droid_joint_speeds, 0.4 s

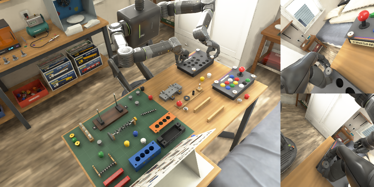R joints 100 28 -93 103 110 -55 -33, 415 22 863, -1 -1 -100, -20 98 -1, 29, tips 15 25 124, 23 69 126, 6 68 125, -10 40 66, -21 39 60. L joints 108 35 -104 101 67 -103 126, 537 218 862, -1 0 -100, -47 -88 1, 29, tips 15 -25 124, 24 -69 125, 7 -69 125, -10 -40 66, -21 -39 60. Torso joints 194. Base. Camera 1192 -866 1735, -59 40 -70, 63 77 -10

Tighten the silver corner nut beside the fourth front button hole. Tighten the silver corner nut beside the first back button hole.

[-0.12, -0.57, 0.19, -0.84, 0.48, -1.27, -1.95, 0.70, 0.000, 0.000, 0.000, 0.000, 0.000, 0.000, 0.000, 0.000, 0.000, 0.000, 0.000, 0.000, 0.000, 0.000, 0.000, 0.27, -0.53, -0.60, -0.96, 1.29, -0.12, 1.34, 0.70, 0.000, 0.000, 0.000, 0.000, 0.000, 0.000, 0.000, 0.000, 0.000, 0.000, 0.000, 0.000, 0.000, 0.000, 0.000, 0.000, 0.000, 0.000, 0.000]
